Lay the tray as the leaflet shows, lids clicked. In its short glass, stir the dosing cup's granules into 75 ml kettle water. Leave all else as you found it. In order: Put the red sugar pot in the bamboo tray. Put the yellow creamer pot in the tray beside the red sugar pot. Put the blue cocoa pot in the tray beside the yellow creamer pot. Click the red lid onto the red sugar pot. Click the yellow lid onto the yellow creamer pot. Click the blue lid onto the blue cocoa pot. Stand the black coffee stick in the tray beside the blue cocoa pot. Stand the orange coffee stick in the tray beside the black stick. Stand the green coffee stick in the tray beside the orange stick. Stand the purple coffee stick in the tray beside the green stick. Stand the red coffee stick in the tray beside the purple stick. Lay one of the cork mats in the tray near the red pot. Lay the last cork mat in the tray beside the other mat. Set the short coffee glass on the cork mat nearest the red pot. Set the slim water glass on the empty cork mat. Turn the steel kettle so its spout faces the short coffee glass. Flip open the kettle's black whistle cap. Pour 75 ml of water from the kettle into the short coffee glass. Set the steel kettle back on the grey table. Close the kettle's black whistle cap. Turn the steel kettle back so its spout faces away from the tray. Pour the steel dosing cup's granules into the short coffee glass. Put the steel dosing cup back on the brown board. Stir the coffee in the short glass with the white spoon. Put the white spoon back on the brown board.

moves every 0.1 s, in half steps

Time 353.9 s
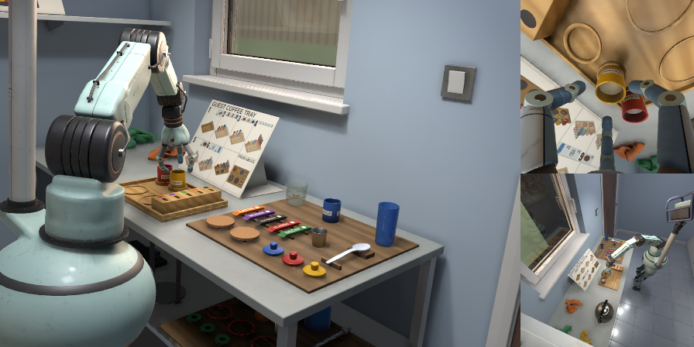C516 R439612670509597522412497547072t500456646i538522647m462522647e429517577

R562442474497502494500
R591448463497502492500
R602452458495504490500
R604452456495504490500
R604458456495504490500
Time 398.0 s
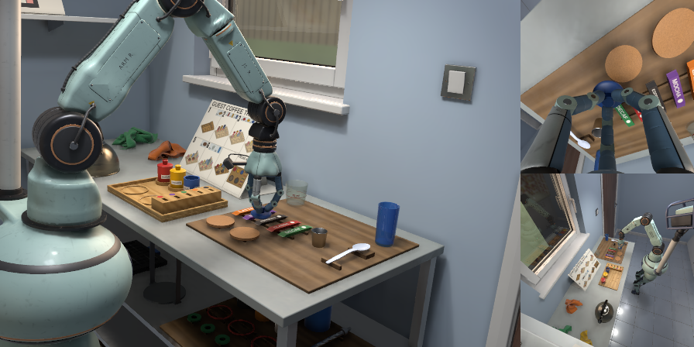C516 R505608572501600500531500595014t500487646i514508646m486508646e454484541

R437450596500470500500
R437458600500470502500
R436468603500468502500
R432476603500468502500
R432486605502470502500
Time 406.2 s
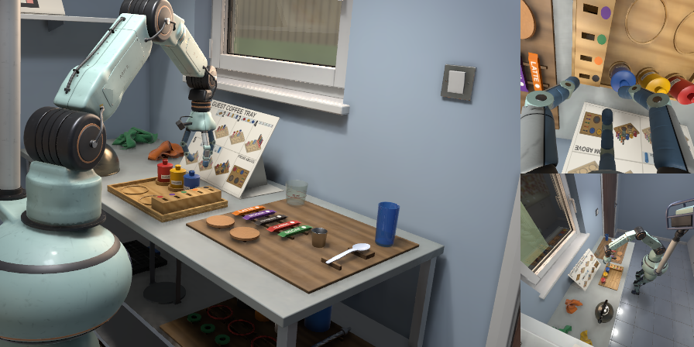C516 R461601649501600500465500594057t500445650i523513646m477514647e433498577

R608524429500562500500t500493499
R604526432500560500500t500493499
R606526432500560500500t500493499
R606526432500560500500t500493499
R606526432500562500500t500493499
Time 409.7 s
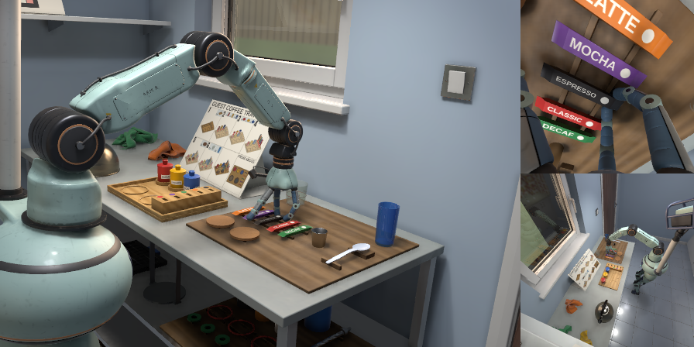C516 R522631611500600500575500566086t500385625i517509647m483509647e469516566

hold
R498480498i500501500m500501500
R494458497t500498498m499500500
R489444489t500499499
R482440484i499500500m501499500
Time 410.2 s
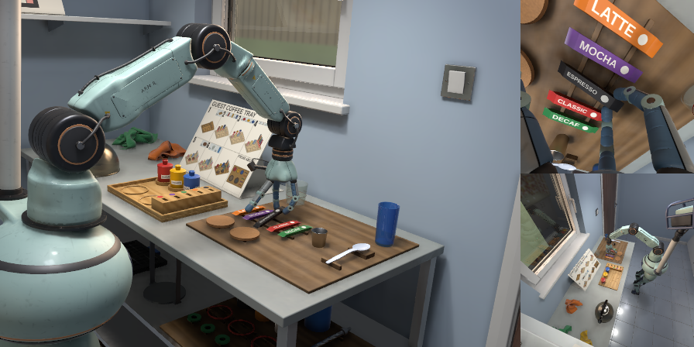C516 R520623610501600500575500566089t500383623i517510647m482509647e466510564

R474444478
R467450473
R467458469
R467466469
R471472475
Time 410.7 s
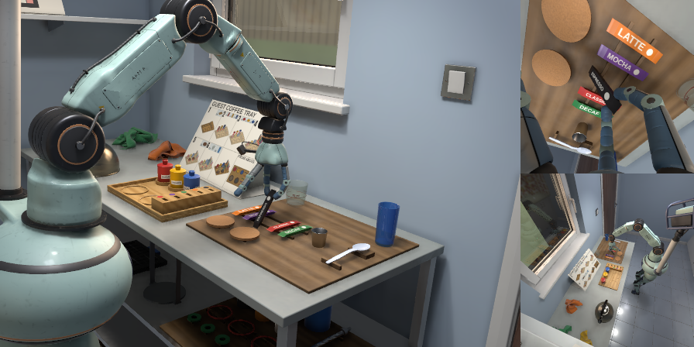C516 R512611602501600500575500566089t500383623i518510647m482509647e458496557

R476476480
R485472485
R491468493
R496478496
hold
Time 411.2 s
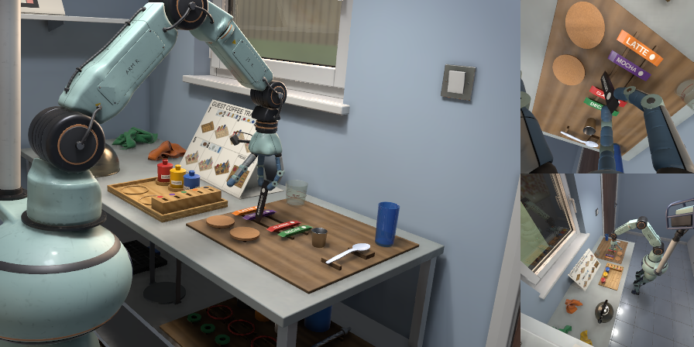C516 R508603599501600500575500566089t500383623i518510647m482509647e454490553

hold
hold
R474464527502500498500t500501502
R447428551506498495500
R434418563505498493500
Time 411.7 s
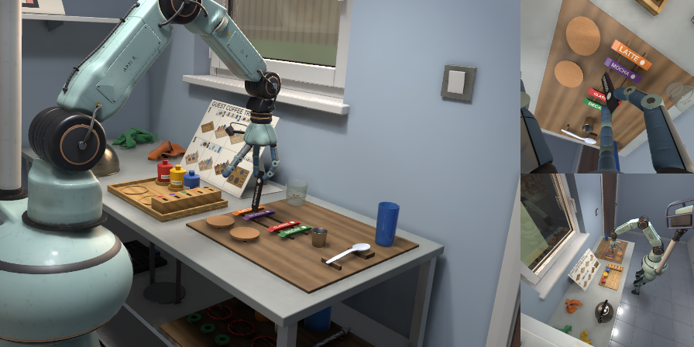C516 R503596604502600502575497567088t500384624i518510647m482509647e449486553

R430428567505500493500t500501501
R427454573505500493500
R417476580507498493500t500499500
R414502585507498493500
R416518582505498493500
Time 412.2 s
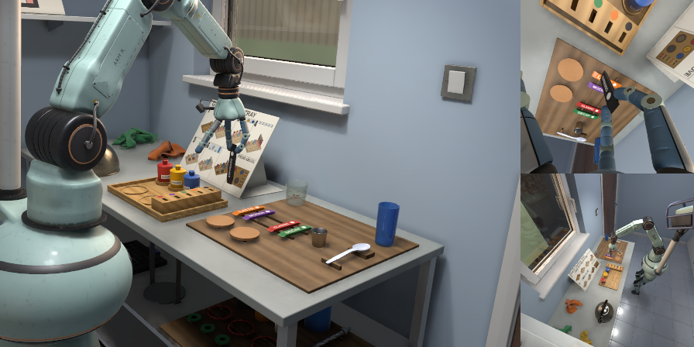C516 R481585625509599507574488567088t500385624i518510647m482509647e435482556

R417532580505498493500
R427538571507500493500
R454524545
R485508513
hold
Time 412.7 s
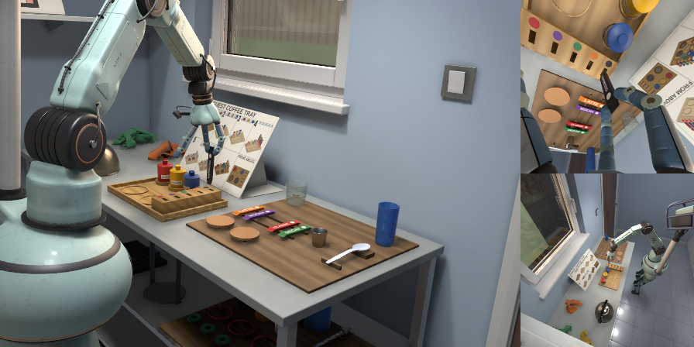C516 R466592640514598511573483566088t500384624i518510647m482509647e430485564

R502500498
R498502502500498498500
R493508509493498491500
R487512513488500481500
R483514516486500477500
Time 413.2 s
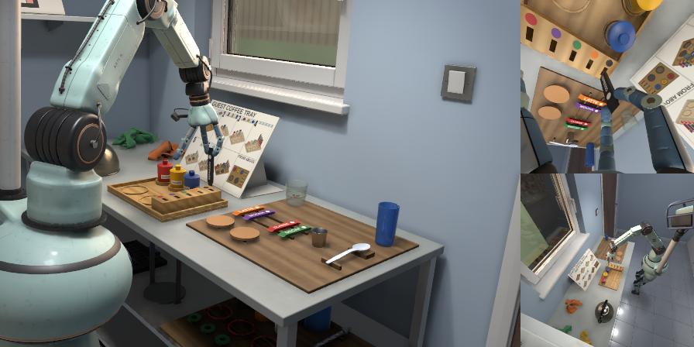C516 R465593641520598506571481568088t500384624i518510647m482509647e428487567

R486514517486500477500
R491516511491500485500
R496514504
R498510502
R496508504502500502500
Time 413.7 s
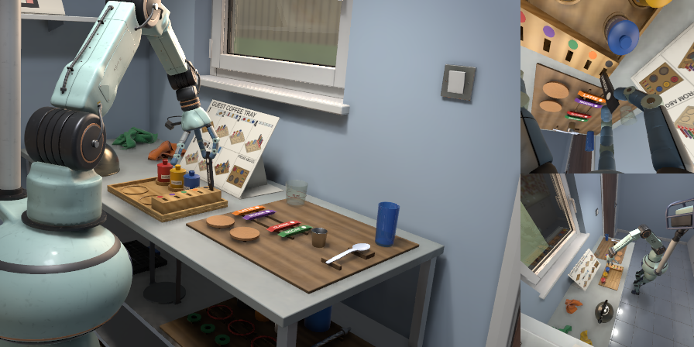C516 R463597644531595500569478569088t500384624i518510647m482509647e425491573

R504506496509500507500
R514506483515500515500
R522508476520500518500
R522510476520500518500
R513506487513500511500
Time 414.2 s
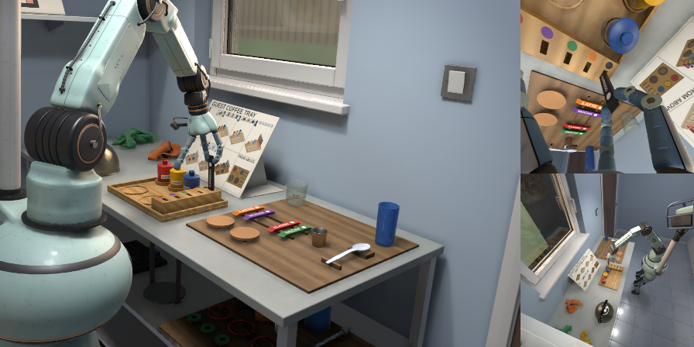C516 R466599640519597513571477566088t500384624i518510647m482509647e430487567

hold
hold
hold
R500514498
R500528498
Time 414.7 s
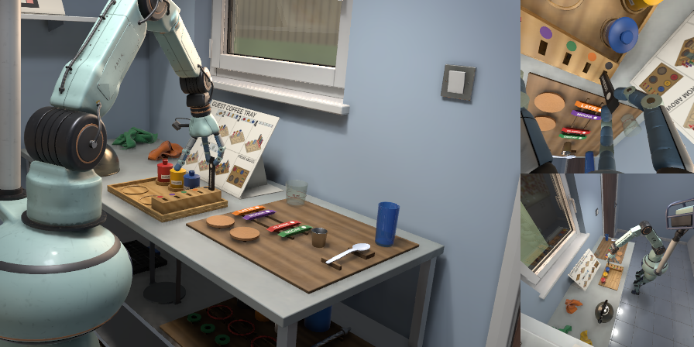C516 R467600640518597515572477566088t500384624i518510647m482509647e430487566

R502534500
R502532500
R500518500
hold
hold
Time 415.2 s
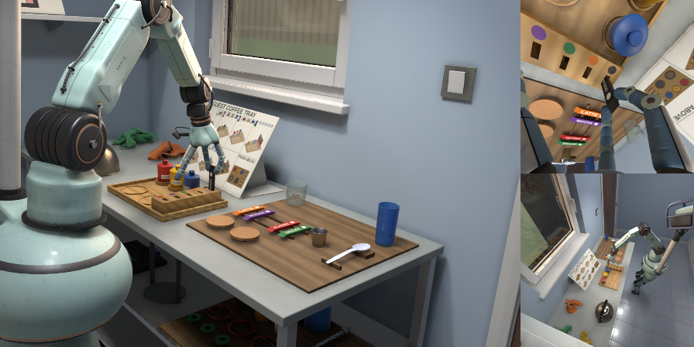C516 R467606640518597515572477566088t500384624i518510647m482509647e432489569

R500502500
hold
hold
Rt500502502i508505500m492505500
Rt500499500i509505499m491505499
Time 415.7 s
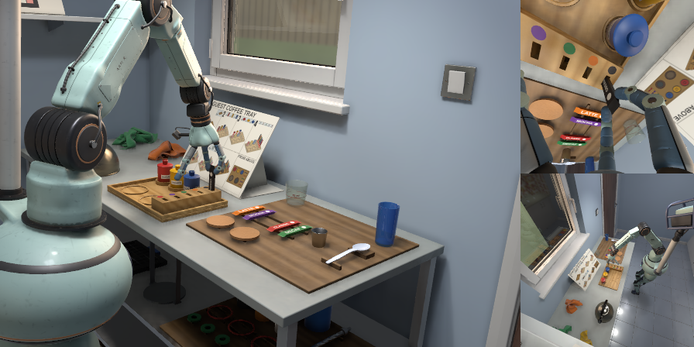C516 R467607640518597515572477566092t500385625i521512647m479511647e432489569

Ri509505499m491505499
Rt500499499i502501500m498502500
Ri498499500m502500500
hold
Rt500501501i498499500
hold
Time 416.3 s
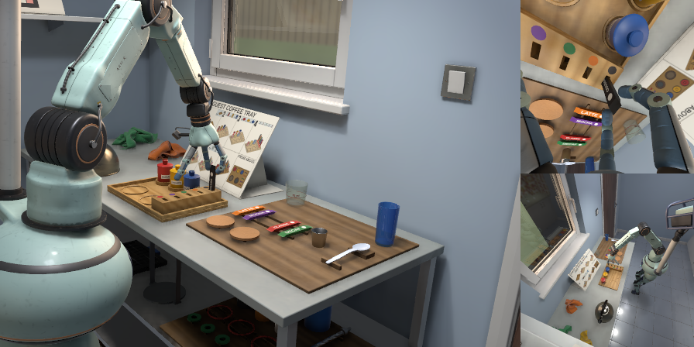C516 R467607640518597515572477566097t500384624i524513646m476513646e432489569

hold
R500474500
R502446500500500502500
R510426497498500504500
R525426492495500507500
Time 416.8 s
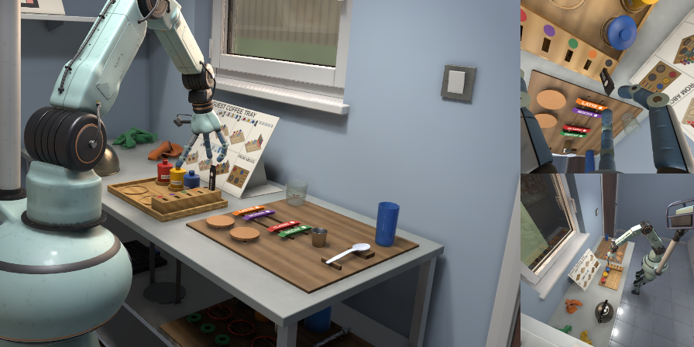C516 R467597639516598515572478566097t500385625i523513646m476513646e431486565

R563450484491500507500
R596484475491500509500
R608516472491500511500
R604536472491502509500
R592562475491502509500
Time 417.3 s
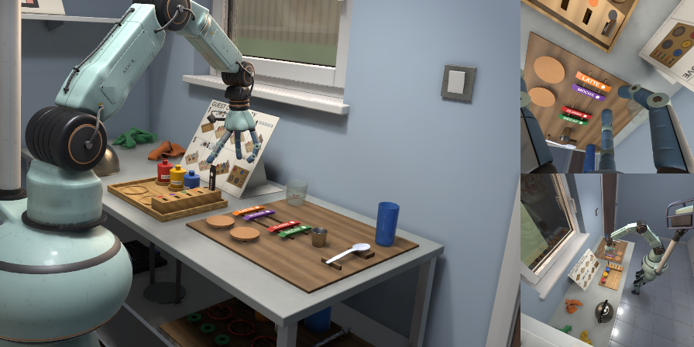C516 R493596632507600506574491567097t500385625i523513646m477513646e443492565

R574584479493500509500
R563598482493500509500
R551596487493500509500
R529558493
R510520497
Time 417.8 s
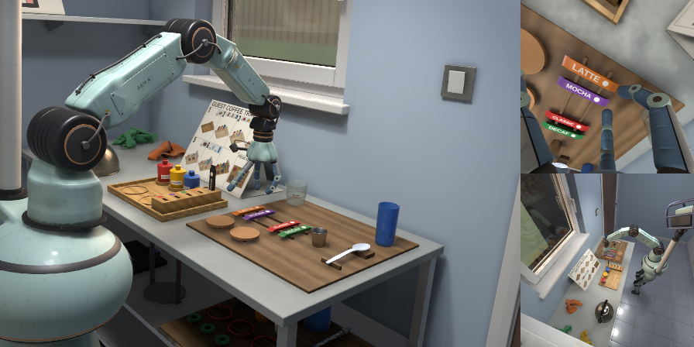C516 R506616628500600500574500567097t500385625i523513646m477513646e458509572

hold
hold
R498532498500502500500
R496562498500504500500
R496558498
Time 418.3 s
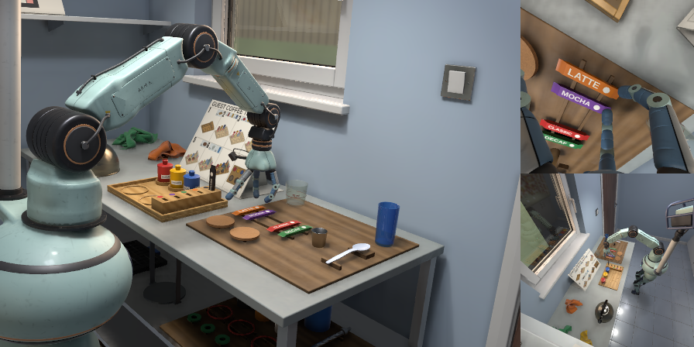C516 R505624628500600500575500566097t500385625i523513646m477513646e459512573

R498538500
R498528498
R500524500
R500516500
hold
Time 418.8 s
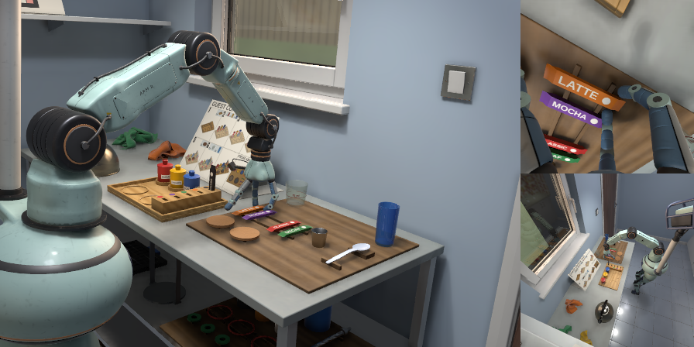C516 R505631628500600500575500566097t500385625i523513646m477513646e460517575

hold
hold
Ri493496500m507496500
hold
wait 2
Ri497499500m503499500
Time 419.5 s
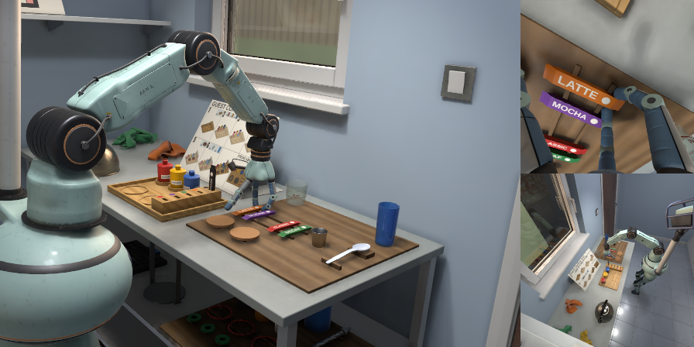C516 R505631628500600500575500566088t500385625i518510647m482510647e460516575

Ri496500500m504499500
Rt500499499i495500499m505499499
Ri495500499m506499498
Ri494500498m506499497
hold
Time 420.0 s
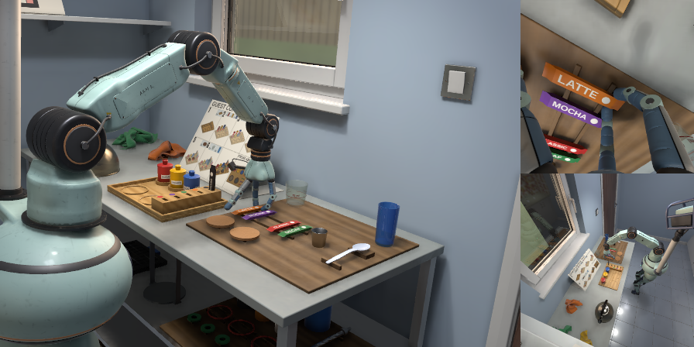C516 R505631628500600500575500566087t500384624i517510647m483509647e460516575

hold
R498480498i501500500m500501500
R493458495
R487444489
R482442484i499500499
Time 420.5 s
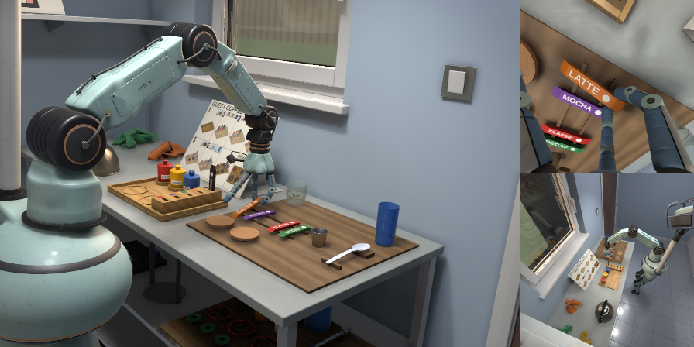C516 R504623627500600500575500566088t500384624i518510647m483510647e458511572

R476444478m500499500
R469450473i499500500
R465458469
R465466469
R469472475
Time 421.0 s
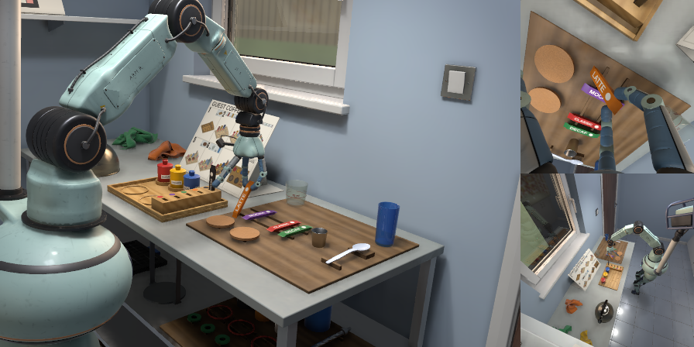C516 R497611620500600501575499566089t500384624i518510647m482509647e451497565

R476476480
R485470485
R491468491
R498480496
R500494500
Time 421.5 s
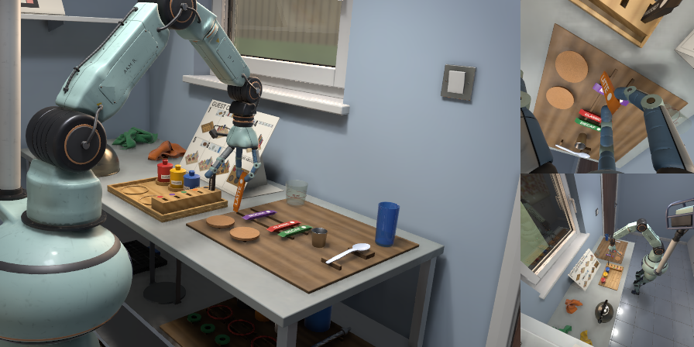C516 R492603616500600500575500566089t500384624i518510648m482509647e447491561

hold
hold
R477462510504498496500
R452424523509498491500
R436414528511496487500
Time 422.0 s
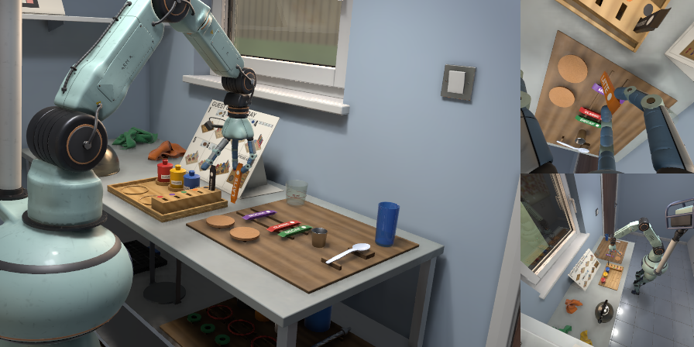C516 R487595619504600504575495566089t500384624i518510648m482509647e441485558

R431430531511496487500
R419462540511496487500
R412498543511496489500
R410528543511496489500
R419542538511498491500
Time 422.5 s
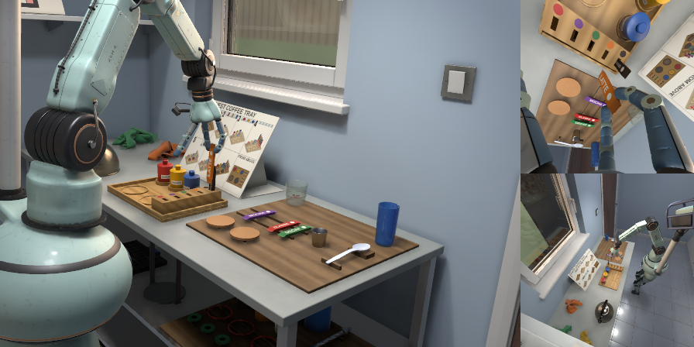C516 R467587628514598513571480568089t500384624i518510648m482509647e427478554

R448532525507498493500
hold
hold
R502500498
hold
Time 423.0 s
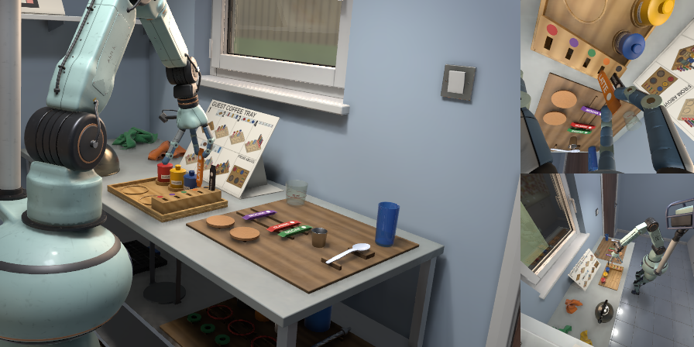C516 R459592632518597518569475568089t500384624i518510648m482509647e425479557

hold
R493508507495500490500
R485514515488498481500
R482516522484498475500
R484514520486500477500
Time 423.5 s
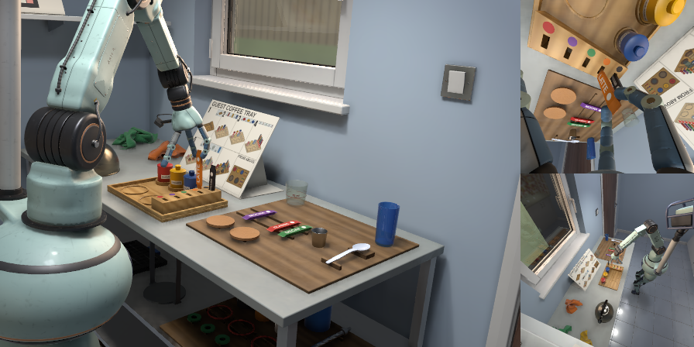C516 R456595635529595510566472570089t500384624i518510648m482509647e422482562

R489514511493500487500
R496512504497500494500
R496510502
R496508504502500502500
R504506496509500509500
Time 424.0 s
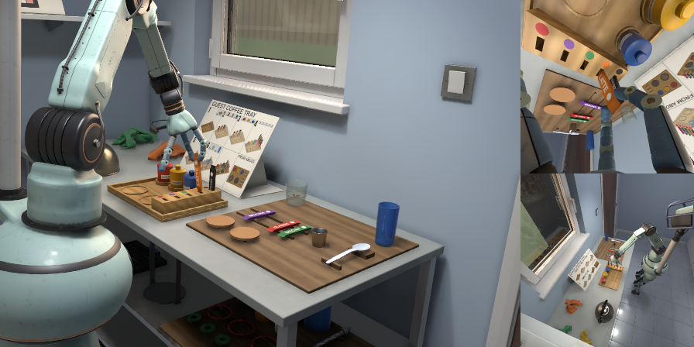C516 R454598637535593507564470571089t500384624i518510648m482509647e420484566

R514506483515500515500
R522508476520500518500
R522510478520500518500
R513508487513500511500
R504502496
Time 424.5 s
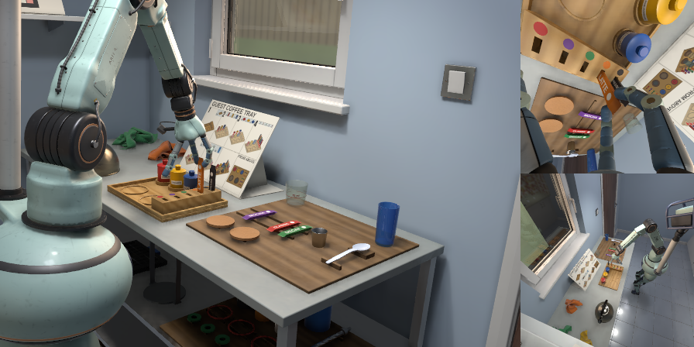C516 R458600633522595522568469566089t500384624i518510648m482509647e425481559

hold
hold
R500514500
R500528500
R500536500
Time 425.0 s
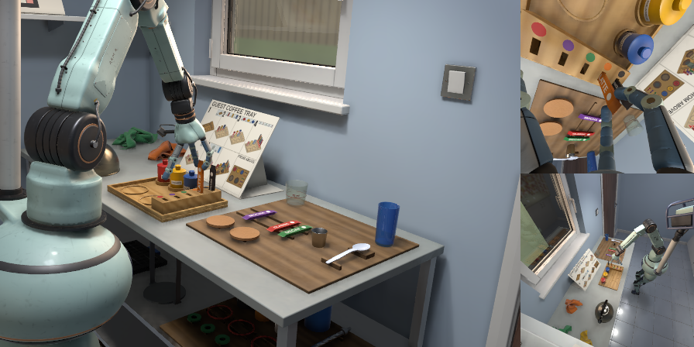C516 R458603633522595522568469566089t500384624i518510648m482509647e426482561

R500532500
R500518498
hold
R500500500
hold
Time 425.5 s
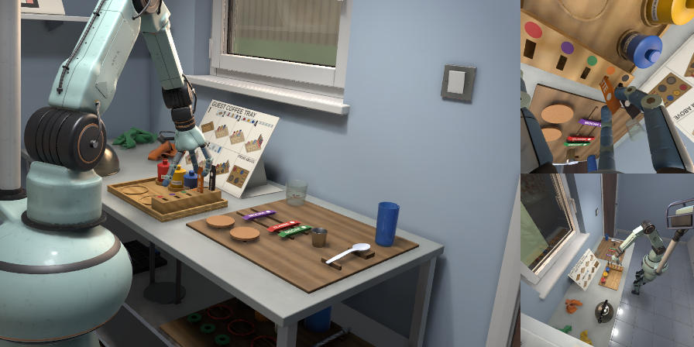C516 R458607633522595522568469566089t500384624i518510648m482509647e427483563

Rt500505505i504503500m494504500
Rt500500501i507504500m491505500
Rm491505500
Rt500498498i502501500m497502500
Rm502500500
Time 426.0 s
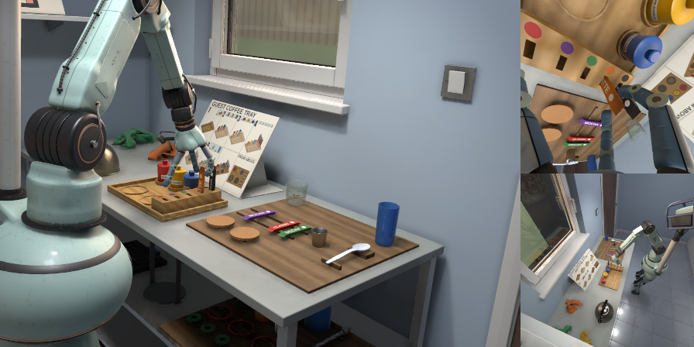C516 R458607633522595522568469566099t500385624i524514648m474514647e427484563

Ri499499499
hold
Rt500501501
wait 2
R500474500
R502446498
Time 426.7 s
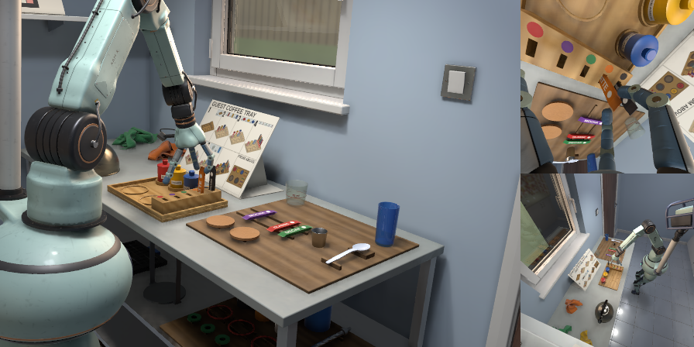C516 R458605633522595522568469566096t500385625i523513647m477513647e426483562

R513426493496500502500
R531424485492502505500
R563452470493502507500t500499499
R594486455493502507500
R609500447493502507500
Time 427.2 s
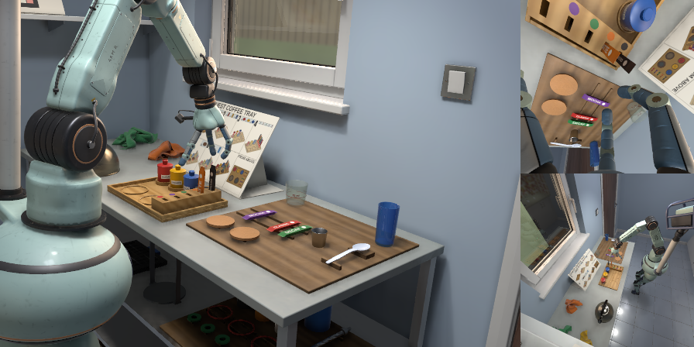C516 R474591624518597516570476567097t500384624i523513647m477513647e429478553

R611500445491502507500t500501500
R609500447491502507500
R609504447493502507500t500499500
R607510447493502507500t500497498
R605520448491502507500t500498498
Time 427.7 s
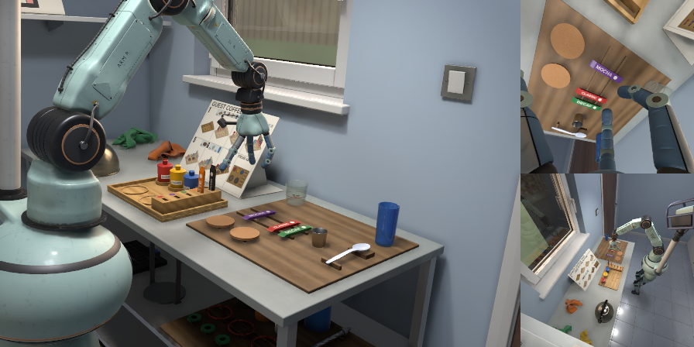C516 R504592610510599508573487567096t500385624i523513647m477513647e444483552

R602536450493502507500t500501501
R598548452493502507500
R592560455495502507500t500499500
R586572458495502507500
R584578458495502507500
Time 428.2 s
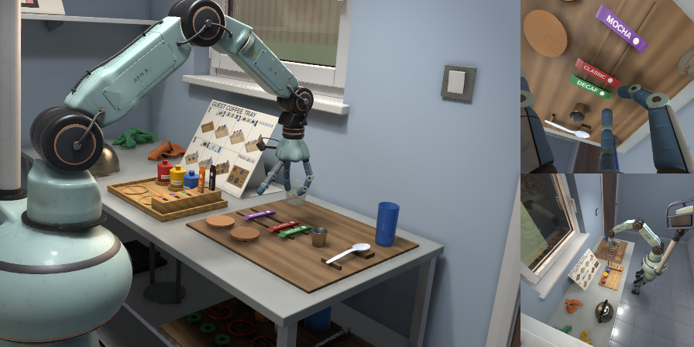C516 R529608597502600502574497567096t500385625i523513647m477513647e464499554

R577572462495502507500
R548546475496500504500t500499499
hold
hold
hold
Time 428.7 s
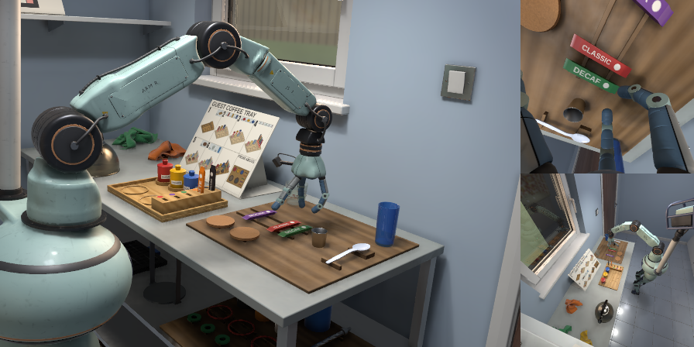C516 R538616592499600500575500567097t500384623i523513647m477513647e474510554

R500530500500502498500
R502558498
R500558498
R500536500
R500526500
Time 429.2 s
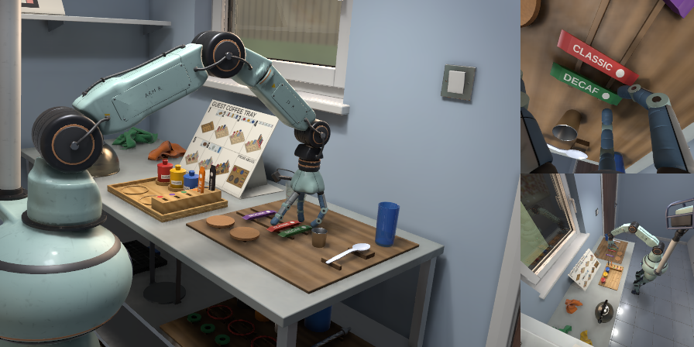C516 R538627592500600500575500566097t500384623i523513647m477513647e476515555

R500524500
R500516500
R500504500
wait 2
Ri494497500m507496500
hold
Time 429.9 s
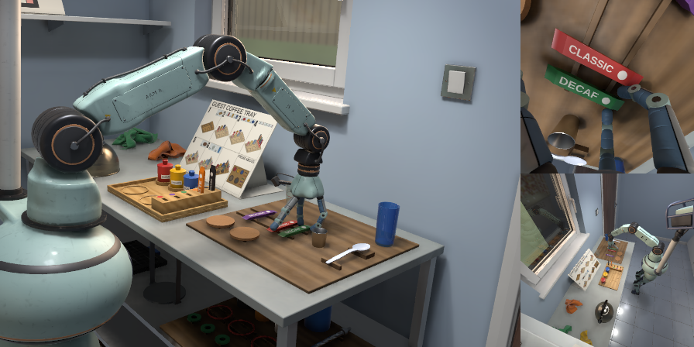C516 R538630592500600500575500566095t500384623i522512647m478512647e477517556

hold
hold
Ri497499499
Ri495498499m503500498
Ri494498499m504500498
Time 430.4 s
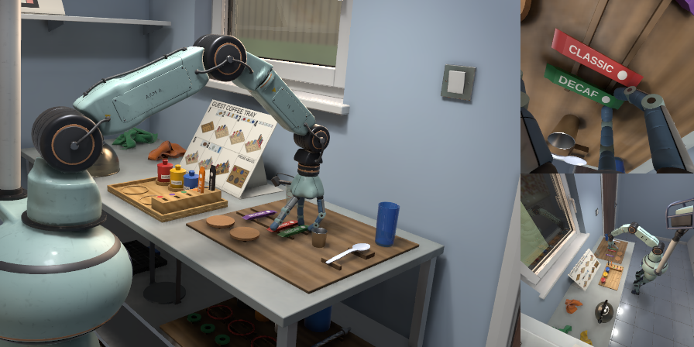C516 R538630592500600500575500566088t500384623i518510647m482509647e477517556

Ri493498499m505500498
Rm506500498
Ri494499498
hold
hold
